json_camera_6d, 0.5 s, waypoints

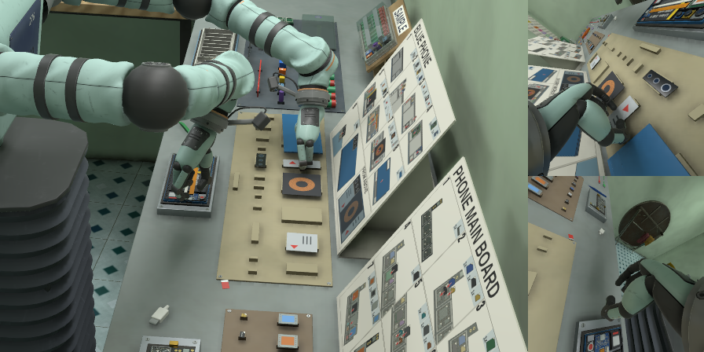R -118 32 1459, -5 85 52, -60 39 -70, 13, tips 14 21 91, 14 57 92, 6 37 62. L 73 -19 1683, -5 85 52, 1 -52 85, 11, tips 14 -22 90, 15 -56 91, 5 -37 56. Base. Camera 853, 5 -86 -52
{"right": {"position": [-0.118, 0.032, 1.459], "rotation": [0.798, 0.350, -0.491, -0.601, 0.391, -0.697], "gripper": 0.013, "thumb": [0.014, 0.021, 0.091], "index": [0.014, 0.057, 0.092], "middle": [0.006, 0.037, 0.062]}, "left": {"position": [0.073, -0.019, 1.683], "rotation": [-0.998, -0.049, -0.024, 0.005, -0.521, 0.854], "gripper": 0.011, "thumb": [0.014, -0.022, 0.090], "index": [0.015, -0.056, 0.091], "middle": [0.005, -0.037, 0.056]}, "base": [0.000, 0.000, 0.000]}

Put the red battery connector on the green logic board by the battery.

{"right": {"position": [-0.080, 0.098, 1.395], "rotation": [0.310, 0.502, -0.807, -0.949, 0.116, -0.292], "gripper": 0.010, "thumb": [0.014, 0.023, 0.091], "index": [0.015, 0.053, 0.092], "middle": [0.006, 0.037, 0.062]}, "left": {"position": [0.073, -0.019, 1.684], "rotation": [-0.998, -0.050, -0.024, 0.006, -0.521, 0.854], "gripper": 0.000, "thumb": [0.014, -0.025, 0.089], "index": [0.015, -0.051, 0.090], "middle": [0.005, -0.037, 0.056]}, "base": [0.000, 0.000, 0.000]}
